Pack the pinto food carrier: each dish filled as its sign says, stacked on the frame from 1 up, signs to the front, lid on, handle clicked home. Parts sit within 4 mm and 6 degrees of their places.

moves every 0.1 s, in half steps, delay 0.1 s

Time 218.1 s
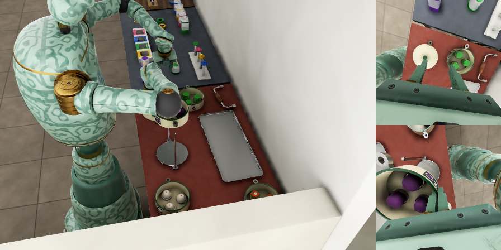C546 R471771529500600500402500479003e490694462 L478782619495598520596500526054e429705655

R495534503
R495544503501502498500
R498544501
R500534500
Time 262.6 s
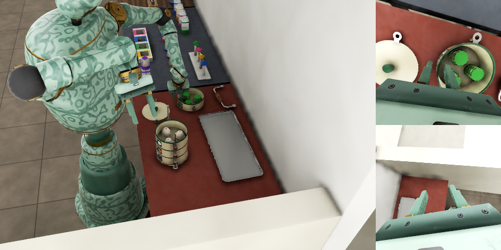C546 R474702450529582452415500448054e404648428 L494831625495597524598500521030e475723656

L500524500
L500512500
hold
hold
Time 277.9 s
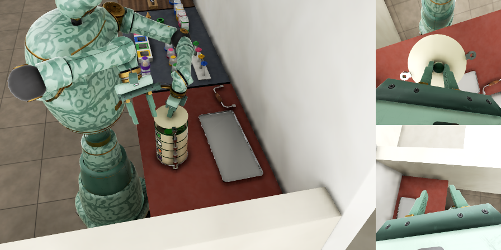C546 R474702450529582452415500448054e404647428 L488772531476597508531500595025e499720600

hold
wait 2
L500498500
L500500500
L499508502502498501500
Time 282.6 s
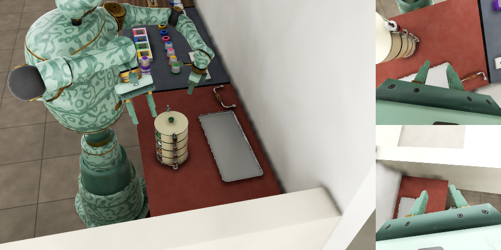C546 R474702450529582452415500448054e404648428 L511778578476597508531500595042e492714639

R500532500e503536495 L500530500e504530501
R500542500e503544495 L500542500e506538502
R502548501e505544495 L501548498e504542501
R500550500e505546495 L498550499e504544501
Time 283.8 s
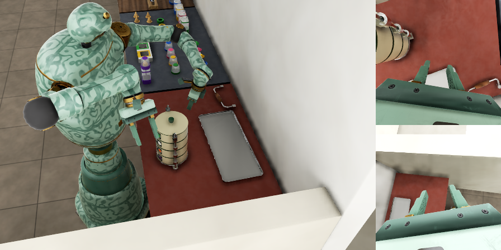C546 R475728449529583452415500448054e407673425 L511804578476597508531500595042e495738640

R499536502e505540495 L500538500e506538502
R498538501e505540495 L498538501e505540503
R498538499e503540495 L498536501e507538504
R498538499e503542495 L500538500e507540504
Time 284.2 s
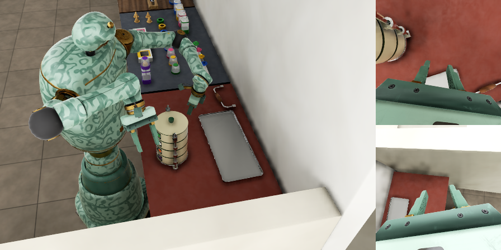C546 R475736450530582452415500448054e408682424 L511812578476597508531500595042e496747640

R498534499e503542495 L500534500e507540504
R498526501e501538496 L500524500e507536504
R498512501e501524498 L498512499e505520503
hold
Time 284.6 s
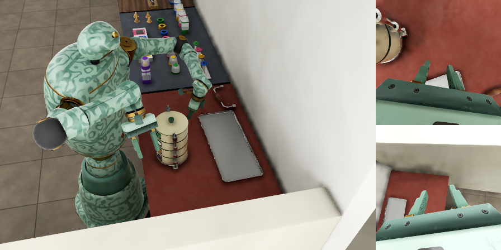C546 R475743450530583452415500448054e408690423 L511819578476597508531500595042e498755641

hold
hold
hold
hold
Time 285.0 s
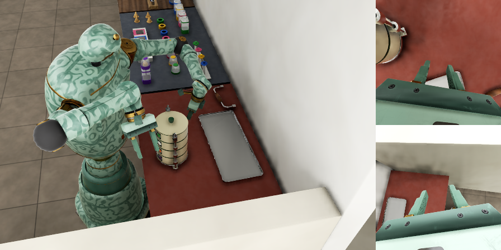C546 R474744450530582452415500448054e408691423 L511820578476597508531500595042e498756641

L512502518499506498500
L525504538499512498500
L541508558499520496500
L550512571498528493500
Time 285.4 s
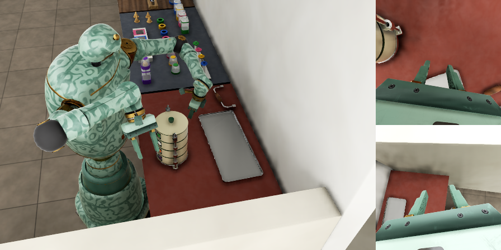C546 R474744450529582452415500448054e408691423 L514820582477597508535500594042e497755643

L551512573496534491500
L552510571496536491500
L550510569496534493500
L547510566494534492500
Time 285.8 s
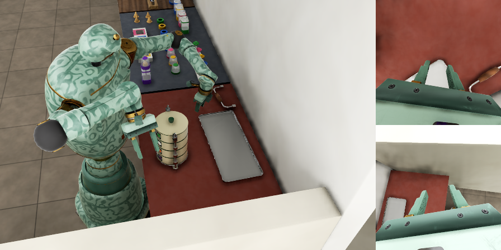C546 R474744450529583452415500448054e408691423 L525823597485598510555500583042e493751650

L545510564494536492500
L545510564494536492500
L545510564494536492500
L547508564493534494500
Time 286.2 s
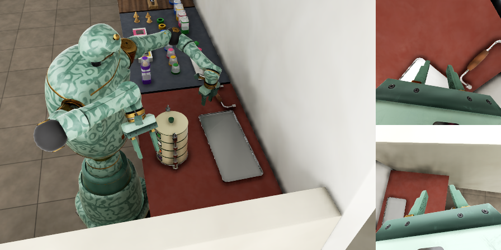C546 R474744450529583452415500448054e408691423 L535825611492599508575501566042e489750654

L549510566493534494500
L550510569493534494500
L546510568493530496500
L542508561495526497500
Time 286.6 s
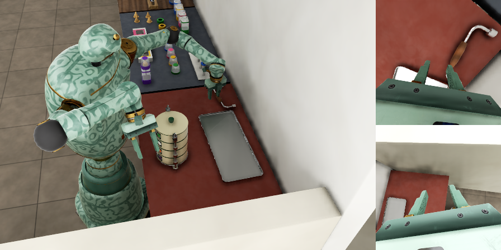C546 R474744450529583452415500448054e408691423 L546828625498600503589500545042e487750656

L532506545497518497500
L520504528499510498500
L509500513
hold
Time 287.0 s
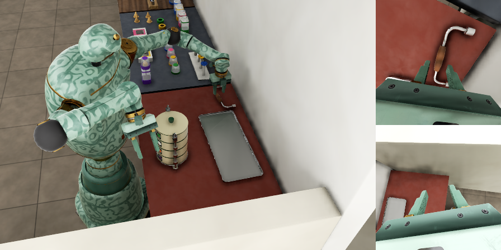C546 R475744450529583452415500448054e408691423 L553829635500600500595500532042e488750655

hold
hold
L498500499
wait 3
L498516499
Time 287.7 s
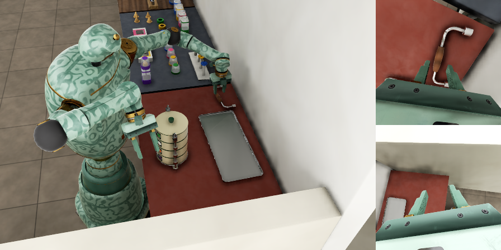C546 R474744450529583452415500448054e408691423 L553829635500600500595500532042e488750655

L498532501
L498542499
L500542500
L500534500500502500500
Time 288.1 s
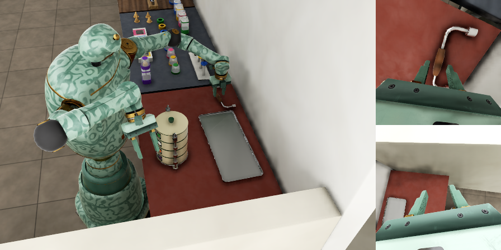C546 R475744450529583452415500448054e408691423 L553835635500600500595500532042e488753654

L498522499
L498512499
hold
hold
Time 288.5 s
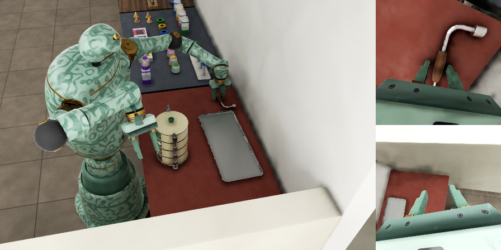C546 R474744450529583452415500448054e408691423 L553841635500600500595500531042e489756652

L500498500500500500460
L500498500500500500460
L500498500500500500463
hold
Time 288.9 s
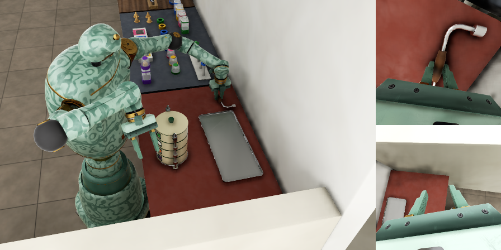C546 R474744450529583452415500448054e408691423 L553841635500600500595500531021e489756652

hold
hold
L498478499
L498456499
L494432492
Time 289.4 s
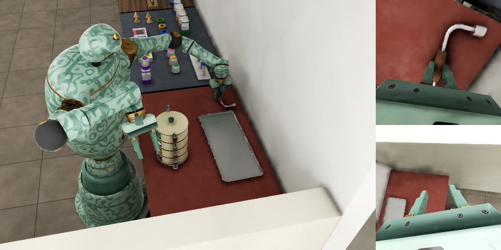C546 R475744450529583452415500448054e408691423 L553838635500600500595500531021e489755653

L488416482497500503500
L478414465495500511500
L468422448493500519500
L460428438491500525500
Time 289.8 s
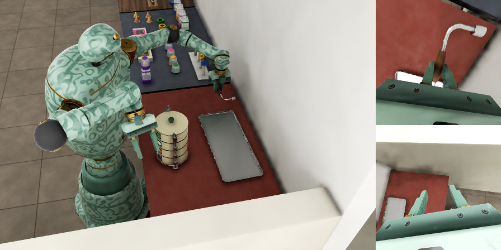C546 R474744450529582452415500448054e408691423 L550821630495600498595505531021e487748656

L458432433491502527500
L456432433490502529500
L456432433489502532500
L456432431489502534500
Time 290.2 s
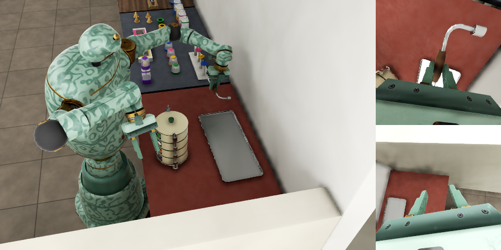C546 R474744450529582452415500448054e408691423 L541806616476597492592525529021e489744655

L456432431491502535500
L454430430489502534500
L454430430488502536500
L454430432488502536500
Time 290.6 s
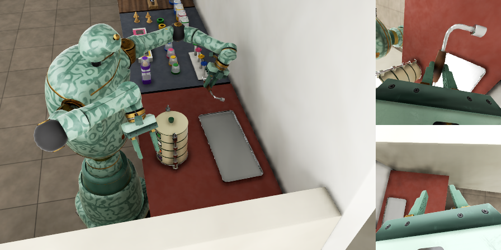C546 R475744450529582452415500448054e408691423 L531792602453587486584549525021e495740649

L456432431488502536500
L455438428488504536500
L451442425490504537500
L452448423490502537500
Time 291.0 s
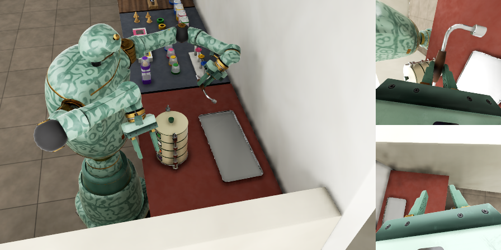C546 R475744450529582452415500448054e408691423 L522778587432571482568571518021e500737642

L450454421490500537500
L449460418488502536500
L449466417488502536500
L450474415491502535500e518536455
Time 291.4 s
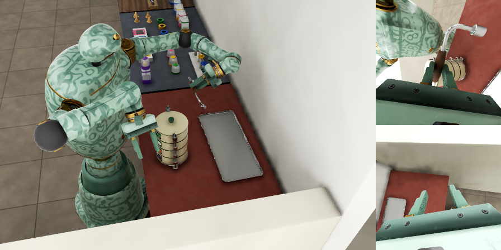C546 R475744450529582452415500448054e408691423 L511769570415549479547587512021e504740633

L448478414491500533500
L448480414492500531500
L450482415492500531500
L450482415492500529500
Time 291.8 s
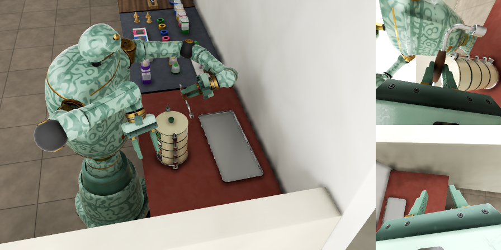C546 R474744450529583452415500448054e408691423 L500764552406526479525597506021e508749624

L452484415493500527500
L458486425494500521500
L465488437495500517500
L475492454497498512500
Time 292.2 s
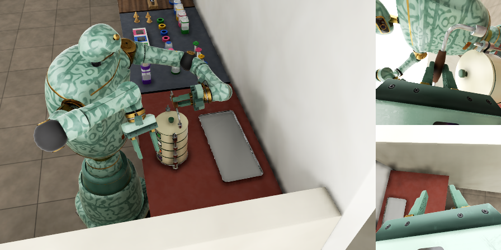C546 R475744450529583452415500448054e408691423 L491760536402508480508600502021e509758612

L483494471498498508500
hold
L497500497
L500500500
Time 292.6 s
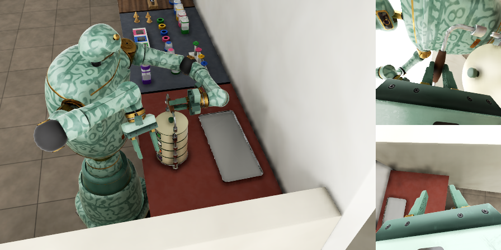C546 R474744450529583452415500448054e408691423 L488759531402503479503600501021e508761607

hold
hold
L498510501500502500500
L497520503499506498500
L497520503
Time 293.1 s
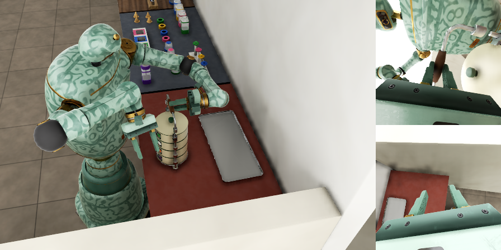C546 R474744450529583452415500448054e408691423 L487761531402503480503600501021e508762607

L499516502
R498498501 L499516502
L499514502
hold
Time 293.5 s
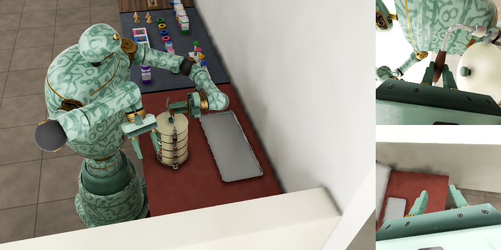C546 R474744450529583452415500448054e408691423 L487765531402504481504600500021e508763606

L498502499
hold
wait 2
L500504500
L500508500
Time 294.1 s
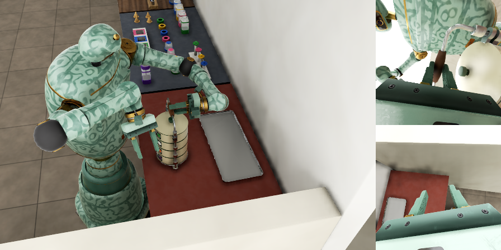C546 R474744450529583452415500448054e408691423 L487766531402504481504600500021e508763606

L498512501
L498514501
L498520499
L498522499
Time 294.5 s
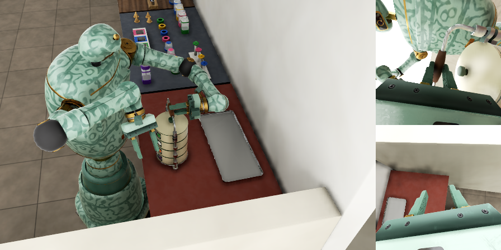C546 R474744450529583452415500448054e408691423 L488767531402503481503600500021e508764606

hold
L498524499
hold
hold
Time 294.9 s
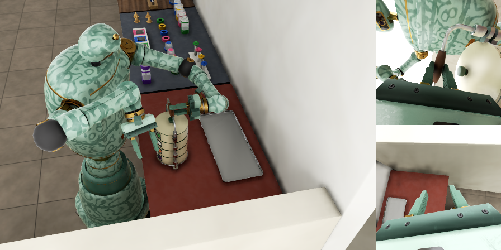C546 R474744450529582452415500448054e408691423 L488767531402501481501600500021e508764606

hold
L498518501
L498510499
L498504499
L498498499
